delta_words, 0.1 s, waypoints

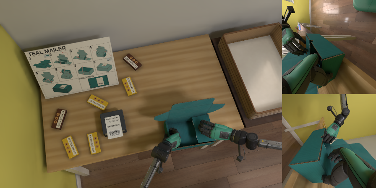R 333 1234 311, -30 73 61, -95 -29 -12, 56, tips 15 13 124, 21 84 125, 4 83 125, -13 84 122, -27 85 110. L 137 1277 280, -23 73 65, -97 -24 -8, 3, tips 15 -38 123, 21 -58 125, 5 -55 123, -12 -51 120, -27 -55 109. Base. Camera 2121, 0 93 37, 100 0 0

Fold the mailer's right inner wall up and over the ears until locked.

R left 5 down 15 away 5 tipnear 3 ccw 3 tipright 4 close 3t500502500i500497500m500498500r500495500l500497500 L left 3 down 9 tipnear 1 tipleft 1 close 3t499464480i498523489m499507496r500503499 B500500500
